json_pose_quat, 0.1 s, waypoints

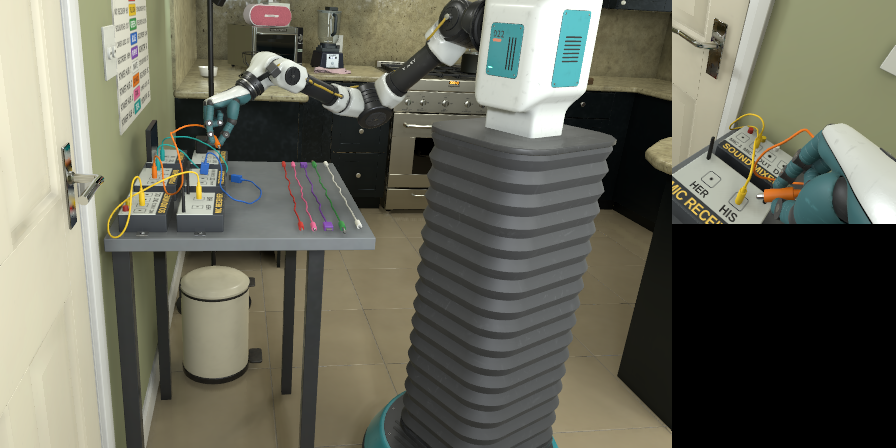R 545 -412 1023, 27 24 -93, 95 -21 22, 0, tips 10 37 124, 16 57 126, 7 45 62, -10 43 56, -22 42 51. Base. Camera 1122 890 1338, -55 -76 -34, -82 56 6
{"arm": {"position": [0.545, -0.412, 1.023], "rotation": [0.005, -0.756, -0.629, -0.183], "gripper": 0.000, "thumb": [0.010, 0.037, 0.124], "index": [0.016, 0.057, 0.126], "middle": [0.007, 0.045, 0.062], "ring": [-0.010, 0.043, 0.056], "little": [-0.022, 0.042, 0.051]}, "base": [0.000, 0.000, 0.000]}

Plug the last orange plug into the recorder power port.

{"arm": {"position": [0.547, -0.430, 1.022], "rotation": [-0.028, -0.777, -0.620, -0.106], "thumb": [0.020, 0.065, 0.112], "index": [0.021, 0.029, 0.112], "ring": [-0.010, 0.044, 0.055]}}
